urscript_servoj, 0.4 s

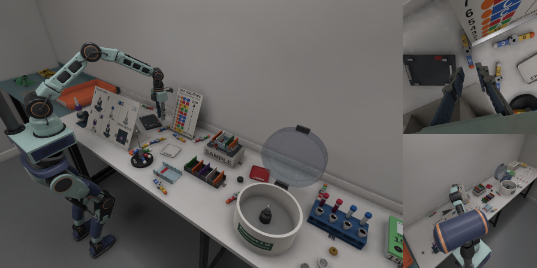R joints 14 50 -18 73 16 60 -25, 581 -257 939, -1 0 -100, -17 -99 0, 31. Torso joints 388. Base. Camera -270 -1189 1687, 66 47 -58, 59 -81 2
servoj([0.2488, 0.8744, -0.3211, 1.2738, 0.2803, 1.0411, -0.4344])
rq_move(198)
set_torso([0.388])
set_base([0.000, 0.000, 0.0000])

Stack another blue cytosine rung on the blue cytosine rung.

servoj([0.2603, 0.9490, -0.2975, 1.2897, 0.2988, 0.9441, -0.4422])
